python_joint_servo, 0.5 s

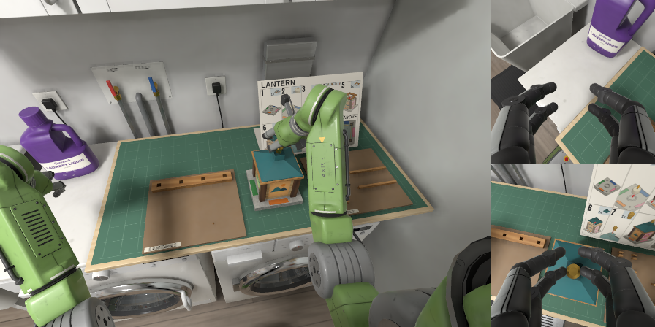R joints 5 -10 75 68 146 126 -149, 601 -199 229, 54 14 -83, 24 -97 0, 18, tips 19 -18 145, 18 15 144, -18 18 146, -18 -18 146. L joints 25 -17 80 65 130 116 -113, 530 458 201, 41 40 -82, 70 -71 0, 50, tips 18 33 146, 18 -33 146, -18 -33 147, -18 33 146. Torso joints 738. Base. Camera 110 -13 714, 65 -11 -75, -17 -98 0
right.servo_j([0.094, -0.169, 1.316, 1.185, 2.556, 2.202, -2.596])
right.gripper.move(0.018)
right.move_thumb(0.019, -0.018, 0.145)
right.move_index(0.018, 0.015, 0.144)
right.move_middle(-0.018, 0.018, 0.146)
right.move_ring(-0.018, -0.018, 0.146)
left.servo_j([0.433, -0.294, 1.389, 1.133, 2.277, 2.018, -1.965])
left.gripper.move(0.050)
left.move_thumb(0.018, 0.033, 0.146)
left.move_index(0.018, -0.033, 0.146)
left.move_middle(-0.018, -0.033, 0.147)
left.move_ring(-0.018, 0.033, 0.146)
torso.move(0.738)
base.move(0.000, 0.000, 0.000)

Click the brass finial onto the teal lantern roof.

right.servo_j([0.092, -0.171, 1.316, 1.187, 2.555, 2.201, -2.594])
right.gripper.move(0.000)
right.move_thumb(0.019, -0.013, 0.143)
right.move_index(0.018, 0.009, 0.142)
right.move_middle(-0.018, 0.005, 0.141)
right.move_ring(-0.018, -0.006, 0.141)
left.gripper.move(0.049)
left.move_thumb(0.019, 0.032, 0.146)
